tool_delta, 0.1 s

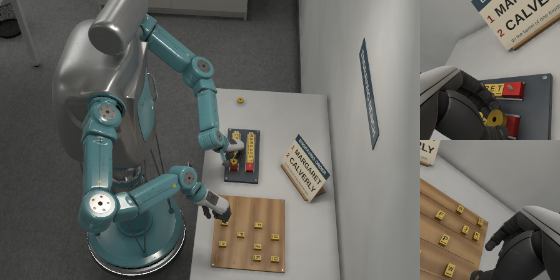R 22 1470 895, 0 100 0, 95 0 -32, 21, tips 15 22 124, 15 72 126, 6 43 74. L 91 1584 1209, 0 100 0, -77 0 -64, 20, tips 15 -28 124, 24 -63 125, 7 -63 126. Base. Camera 2446, 0 77 64, 100 0 0

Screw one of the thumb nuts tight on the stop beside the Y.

R500500500500500500499t500500500i500499500m500500500 L499498501501501500485t501488497i499507498m500507498 B500500500
